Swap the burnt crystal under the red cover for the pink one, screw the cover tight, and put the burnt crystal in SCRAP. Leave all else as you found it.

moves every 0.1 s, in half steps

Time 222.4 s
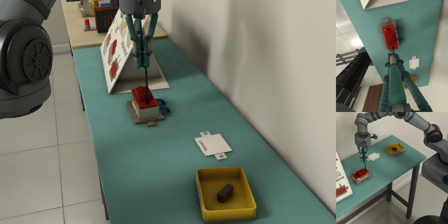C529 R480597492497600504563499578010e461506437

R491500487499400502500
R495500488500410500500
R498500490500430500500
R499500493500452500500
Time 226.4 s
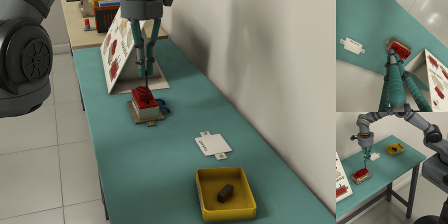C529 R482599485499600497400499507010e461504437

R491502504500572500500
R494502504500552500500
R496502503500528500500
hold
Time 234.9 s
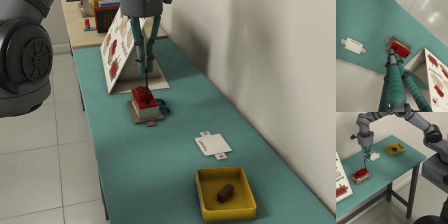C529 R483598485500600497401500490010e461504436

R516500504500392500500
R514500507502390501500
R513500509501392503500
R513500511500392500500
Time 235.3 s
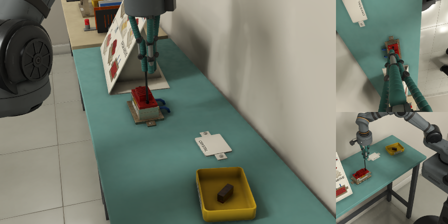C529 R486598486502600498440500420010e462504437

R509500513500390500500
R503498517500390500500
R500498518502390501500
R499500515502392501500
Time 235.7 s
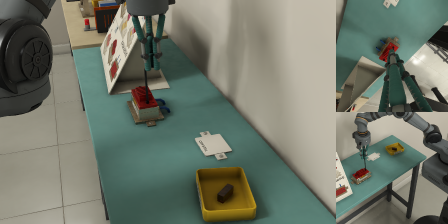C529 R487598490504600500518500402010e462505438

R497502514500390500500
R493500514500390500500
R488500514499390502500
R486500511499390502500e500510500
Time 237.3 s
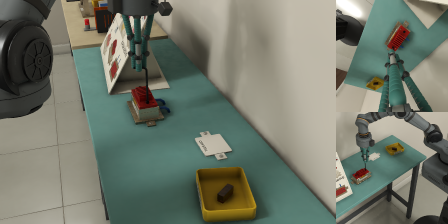C529 R478598489497600500492500600010e461505437

hold
R500500500
hold
hold
R500506500
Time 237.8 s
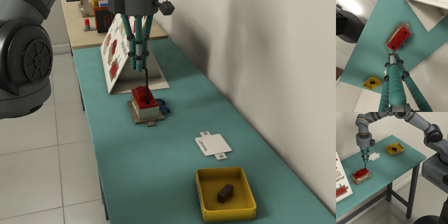C529 R478598489497600500488500599010e461505437

R500512500
hold
R500502500
R500500500
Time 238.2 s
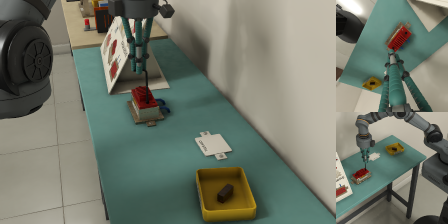C529 R478599489497600500488500599010e461506437

hold
R500500500500504500500
R501502503500522500500
R501502507500546500500
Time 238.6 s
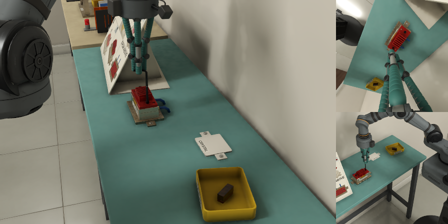C529 R478600490497600500500500600010e461506437

R504502511500572500500
R506502514500590500500
R509502513499600497500e501510503
R512502513499608497500
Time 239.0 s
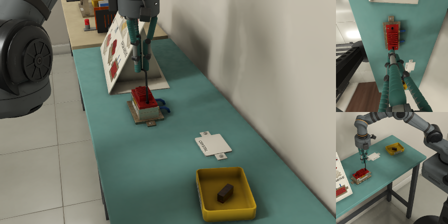C529 R480600493498600502564500577010e461507439

R514500507501610498500
R517500506500610500500
R517500502500610500500
R516500499499610497500
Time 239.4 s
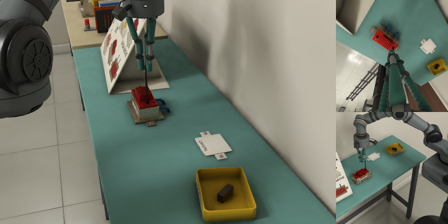C529 R483600494500600503600500503010e462508439

R515500496499612497500
R514500494500610500500
R514500489500610500500
R511500487501610498500
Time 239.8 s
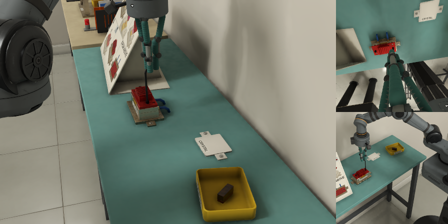C529 R486600492502600502569500428010e463507439

R507500486499612497500
R505500485498610499500
R501500485498610499500
R496500485498610499500e500502491
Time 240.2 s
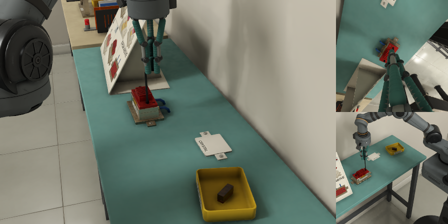C529 R487600488503600499492499400010e463506438

R494500486499610497500e498502490
R492500485501612498500e497494492
R488500487500612500500
R487500491500610500500
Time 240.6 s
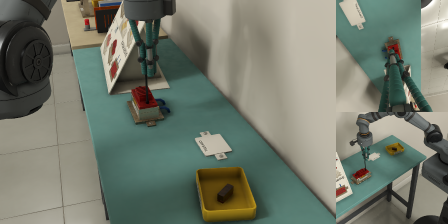C529 R485600485502600498420500439010e463505436

R485500495498610499500
R483500498500610500500
R484500501500602500500
R487500503500590500500
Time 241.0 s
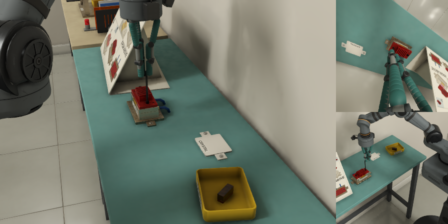C529 R481600485500600497401500514010e461504436

R491500504500570500500
R494500504500550500500
R496500503500528500500
hold
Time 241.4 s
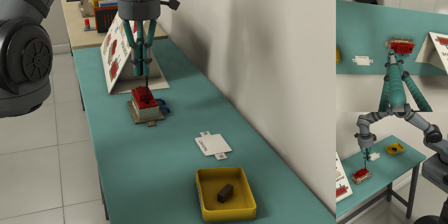C529 R480600486499600497410500544010e461504437

hold
R500494500500492500500
R502488501500482500500
R504490500500466500500
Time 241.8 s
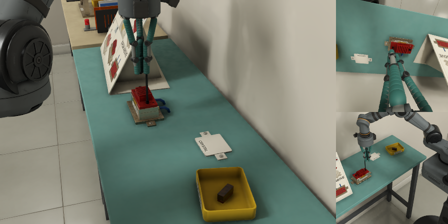C529 R481598486499600497406500535010e461504436

R508496497500450500500
R511498496500430500500
R513500496500412500500
R516500499500400500500
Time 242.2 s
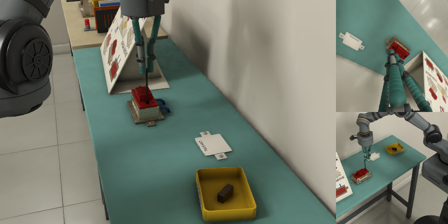C529 R483598485501600497402500478010e461504436

R516500504500394500500
R514500507500390500500
R513500511500390500500
R512500513502390501500
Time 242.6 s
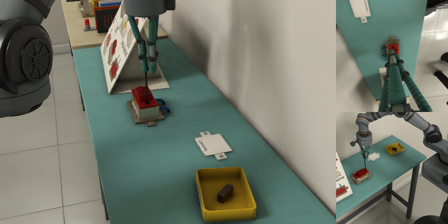C529 R486598487503600498450500413010e462504437

R509500513502392501500
R506500514500392500500
R501500516500390500500
R497500519502390501500
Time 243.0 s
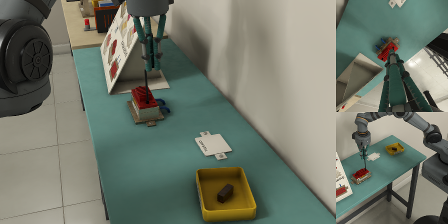C529 R487598490504600501530500405010e462505438

R494500517502392501500
R491500513499390502500e503512504
R490500511499390502500
R489500508502390501500
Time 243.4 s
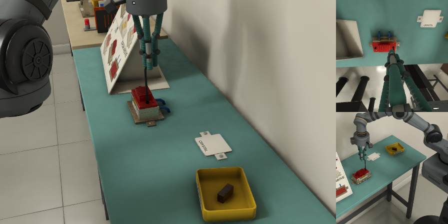C529 R485598493501600503591500458010e463507438

R486500506502390501500
R483500503500390500500
R482500500500390500500
R484500496499390502500
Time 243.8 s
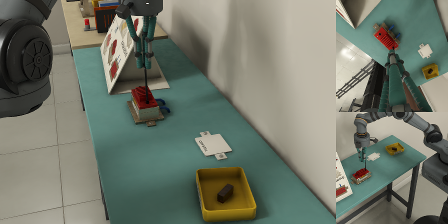C529 R481598493499600503592500539010e462507438

R486500493499390502500
R487500491500392500500
R490500488500392500500
R493498487500400500500
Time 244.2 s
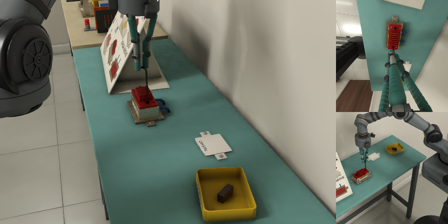C529 R479598491497600501534500594010e461506438

R495500488499412502500
R496500489499430502500
R499500493500450500500
R500500496500474500500
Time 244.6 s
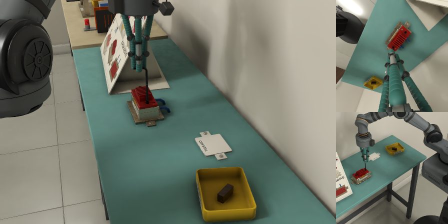C529 R478598489497600499488500599010e461506438

R499500497500492500500
hold
R499500502500500500500
hold
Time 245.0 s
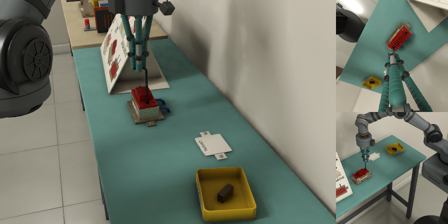C529 R478598489496600499487501599010e461506438

R500502500
R500506500
R500510500
R500508500
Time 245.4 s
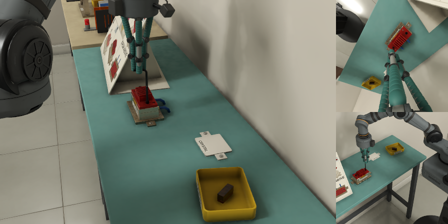C529 R478600489497600499487501599010e461506438

hold
hold
hold
R501502503500522500500
R501502507500548500500
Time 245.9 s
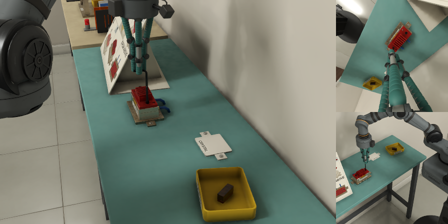C529 R478600490496600499493500600010e461506438

R504502511500572500500e504508502
R506502514500590500500e504508502
R509502513501602498500e503506504
R512502513499608497500e501504503
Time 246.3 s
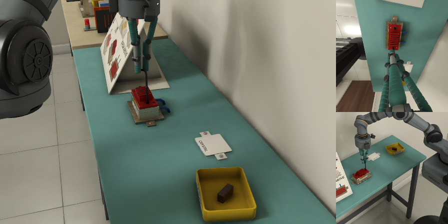C529 R479600492497600501555501583010e462508439

R513502509498610499500e504504502
R517502506500612500500
R517500502501612498500
R516500499499612497500
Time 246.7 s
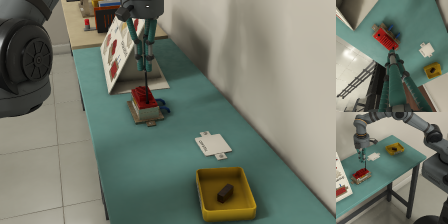C529 R483600494499600503599501514010e463508439

R515502496498610499500
R515500492498610499500
R513500488500612500500
R511500487500612500500
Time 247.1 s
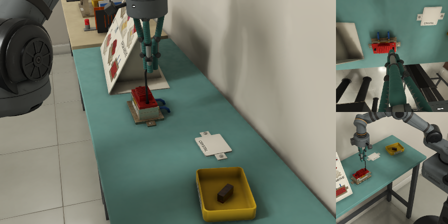C529 R486600492501600503577501436010e463507439

R507500486498612499500
R504500484498610499500
R499500484498610499500e500502491
R497500483498610499500e500504491
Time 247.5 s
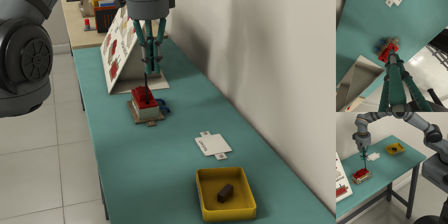C529 R487600489503600500503500400010e463507437

R495502484500612500500e498494495
R491502487500612500500e497492496
R487500489498612499500
R486500493498610499500
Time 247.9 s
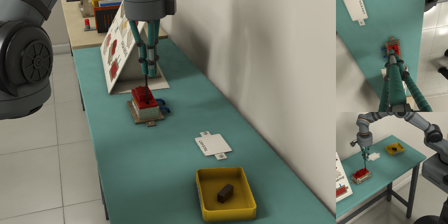C529 R485600486502600498427500431010e462505436

R485502495500610500500
R483502498500610500500
R484502501500602500500
R487502504498590499500
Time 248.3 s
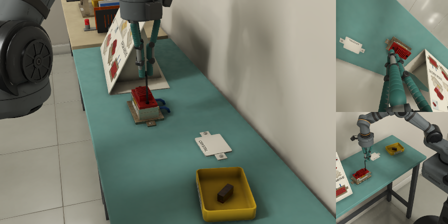C529 R482600485500600497400500505010e461504436

R491502504500570500500
R494502504500550500500
R496502503500528500500
hold
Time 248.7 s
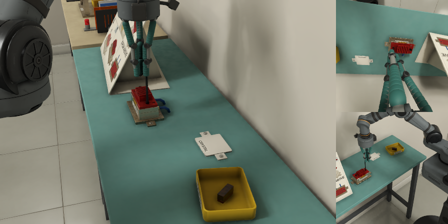C529 R480600486499600497410500544010e461504437

hold
R503494499500490500500
R504488500499480502500
R505488498499466502500
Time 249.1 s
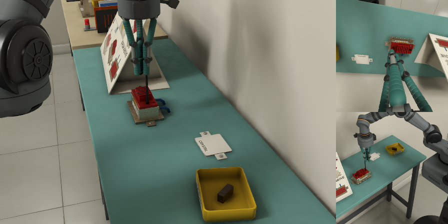C529 R480599486499600497407500538010e461504437

R508496497500450500500
R513500497502430501500
R514500498502412501500
R515500501500400500500
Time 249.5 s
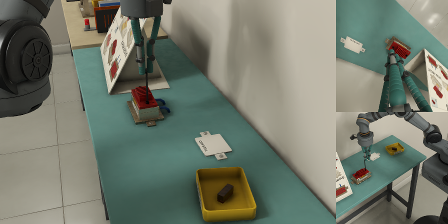C529 R483598485500600497401500487010e461504436

R514500503500394500500
R514500507500392500500
R513500509502392501500
R510500512502390501500
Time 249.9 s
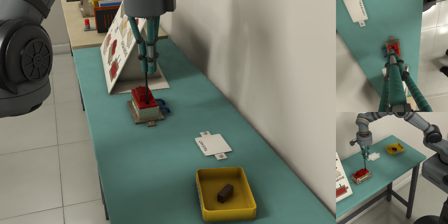C529 R486598486503600498441500419010e462504437

R509500513502390501500
R505500516500390500500e505514503
R503500517500390500500
R499500515500390500500
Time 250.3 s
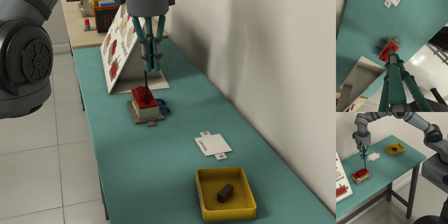C529 R487598490504600501520500402010e463507437

R495500515502392501500
R490500515502392501500
R489500513499390502500
R488500510499390502500
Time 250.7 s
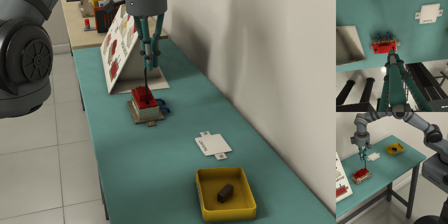C529 R485598493502600503586500448010e463507438

R485500508500390500500
R483500503500390500500
R483498498500390500500
R484500496501390503500
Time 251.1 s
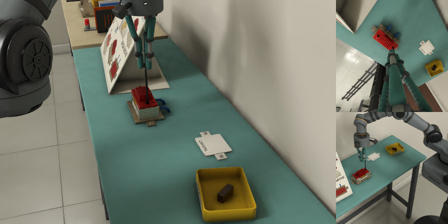C529 R482598494500600503596500529010e462507439

R486500493499390502500
R487500489499392502500
R487500489500392500500
R493500487500400500500
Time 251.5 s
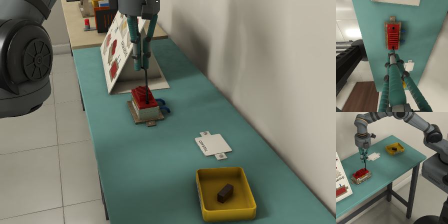C529 R479598492497600501543500590010e461506438

R496500487500412500500
R498500490499430502500
R499500493500450500500
R499500497500474500500
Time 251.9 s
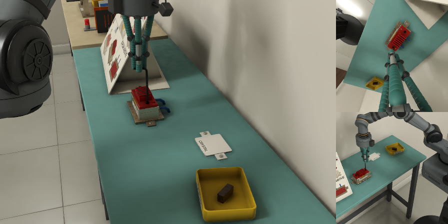C529 R478598489497600500491500600010e461506438

R498500499500490500500
hold
hold
R500506500
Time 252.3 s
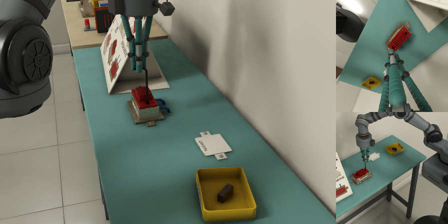C529 R478598489497600499487500599010e461506438

R501510498
R501508498
hold
R500500500
hold
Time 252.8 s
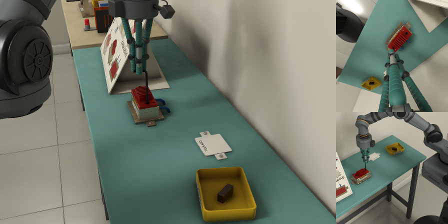C529 R478600489497600499487500599010e461506438

R500500500500504500500
R500502504500522500500
R501502507500546500500
R504500511500570500500e504508502
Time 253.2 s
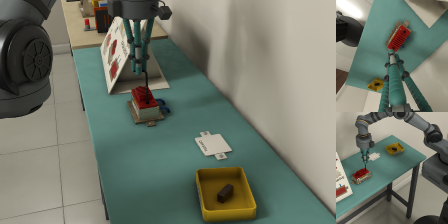C529 R478600490497600500504500600010e461506438

R505500512500586500500e505510503
R509500513501598498500
R512500513501606498500
R513500509500610500500
